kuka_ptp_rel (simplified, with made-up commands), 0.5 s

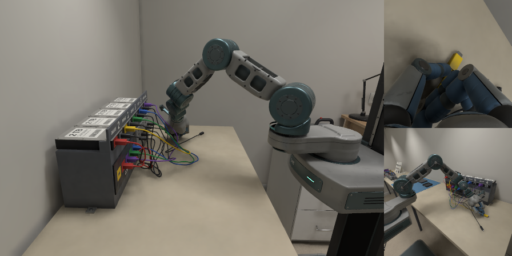R joints -5 40 54 89 33 8 132, 547 -441 16, -1 -66 -75, -100 1 0, 0, tips 0 -6 156, -23 0 95, 0 12 156, 16 0 125. Torso joints 573. Base. Camera 574 665 434, -9 -94 -33, -100 8 3

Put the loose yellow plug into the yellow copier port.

PTP_REL {A1 -2.44, A2 4.48, A3 -6.89, A4 8.50, A5 -1.13, A6 -2.26, A7 -0.54}
SET_base({forward 0.0, left 0.0, turn_left -0.04})
